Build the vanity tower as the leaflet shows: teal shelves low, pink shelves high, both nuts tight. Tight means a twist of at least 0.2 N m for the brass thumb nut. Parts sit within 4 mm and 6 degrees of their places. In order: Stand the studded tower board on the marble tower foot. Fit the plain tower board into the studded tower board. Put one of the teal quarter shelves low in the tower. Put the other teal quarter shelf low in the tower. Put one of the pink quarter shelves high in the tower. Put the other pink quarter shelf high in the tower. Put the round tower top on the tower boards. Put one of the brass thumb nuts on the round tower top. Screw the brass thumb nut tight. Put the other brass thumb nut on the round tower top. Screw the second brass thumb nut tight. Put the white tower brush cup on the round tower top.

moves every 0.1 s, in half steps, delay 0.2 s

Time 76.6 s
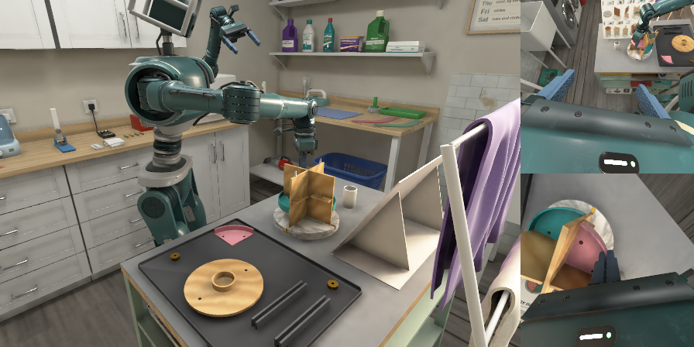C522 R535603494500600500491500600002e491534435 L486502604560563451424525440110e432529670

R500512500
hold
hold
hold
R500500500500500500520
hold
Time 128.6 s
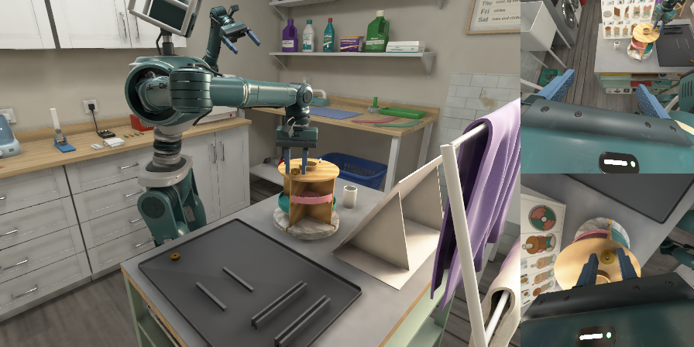C522 R526587459500600501400500498035e467523413 L486502604560563451424525440110e432529670

R500500500500386498500
R500498500500386498500
R500500500500386500500
R500500500500386500500e500498500
R500500500500384498500
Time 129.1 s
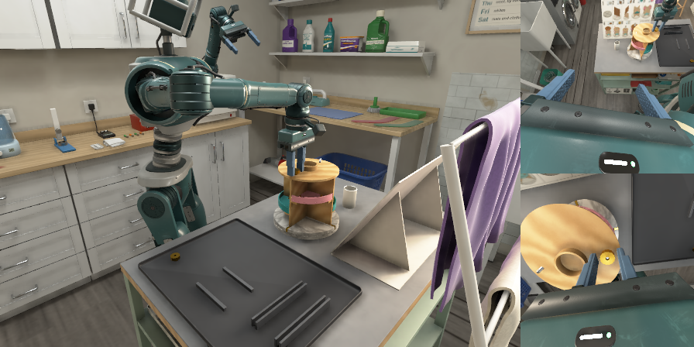C522 R526587459499600500451500413035e467524413 L486502604560563451424525440110e432529670

R500500500500384498500
R500500500500386500500
R500500500500386500500e500500500
R500500500500386500500
R500500500500386500500
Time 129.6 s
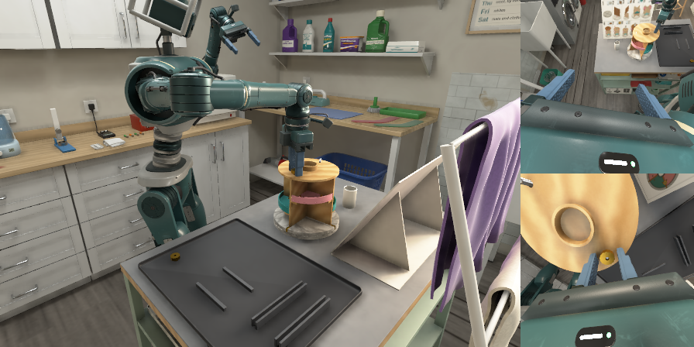C522 R526587459499600500551501414035e467524413 L486502604560563451424525440110e432529670

R500500500500386500500
R500500500500384498500e498500498
R500500500500384498500
R500500500500386500500
R500500498500386500500
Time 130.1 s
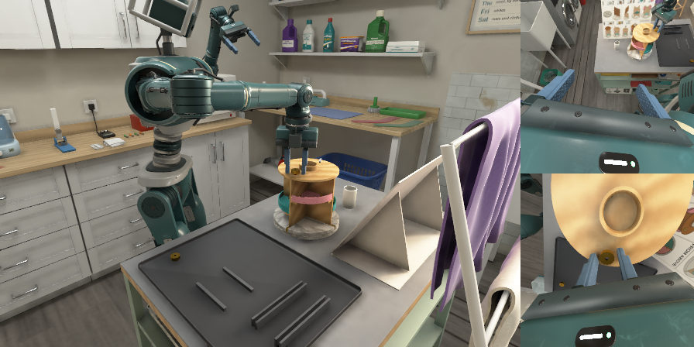C522 R526587459500600500600500501035e467525412 L486502604560563451424525440110e432529670

R500500500500386500500e500498500
R500500500500386500500
R500500500500386500500
R500502500500386498500
R500500500500388498500e498500498
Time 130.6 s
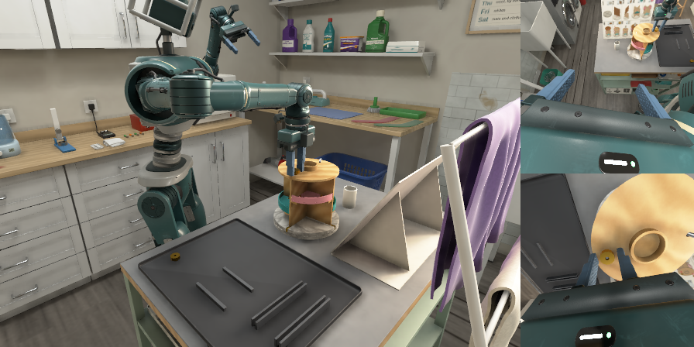C522 R526587459499600500550500586035e467526412 L486502604560563451424525439110e432529670

R500500500500402500500
R500500500500424500500
R500500500500456500500
hold
hold
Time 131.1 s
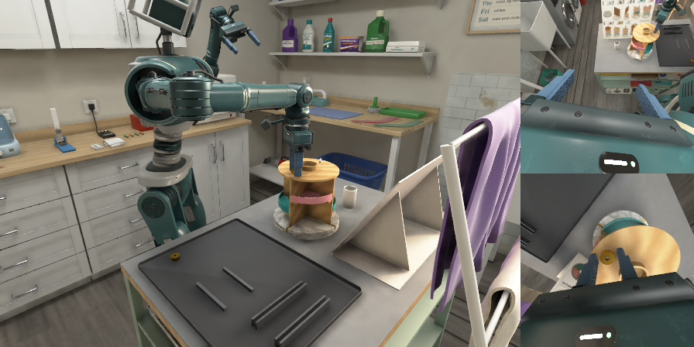C522 R526587459500600501468499595035e467526412 L486502604560563451424525440110e432529670

R500500500500500500465
hold
hold
hold
hold
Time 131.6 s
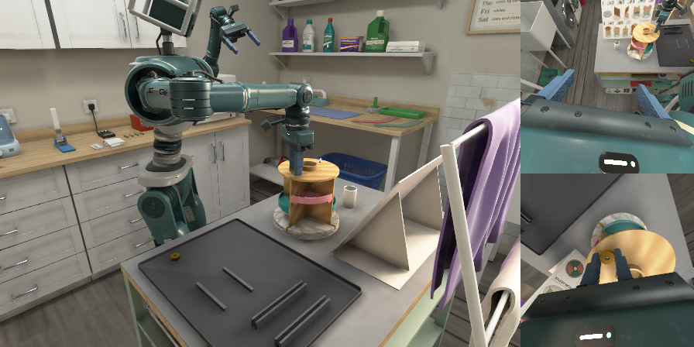C522 R526587459500600501465499594023e467526412 L486502604560563451424525440110e432529670

hold
R500500500500530500500
R500500500500562500500
R500500500500588500500e500496500
R500500500500604502500 Le496498501
R500500500500612502500
